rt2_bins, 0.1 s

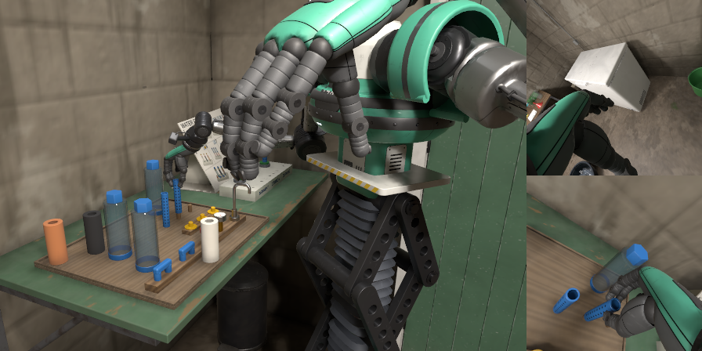R 306 -509 132, 0 0 -100, 51 -86 1, 14, tips 16 32 124, 24 62 125, 6 61 125, -10 40 62, -21 39 56. L 418 426 462, 0 0 -100, -100 0 0, 96, tips 15 12 123, 21 -106 124, 4 -106 125, -13 -107 122, -28 -104 102. Base. Camera 587 703 542, -41 -86 -30, -90 43 1

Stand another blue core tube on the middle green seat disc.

0 119 122 137 128 128 125 254 128 128 128 128 128 128 128 128 128 128 128 127 127 128 127 128 128 128 128 128 128 0 128 128 128 128 128 128 128 128 128 128 128 128 128 128 128 128 128 128
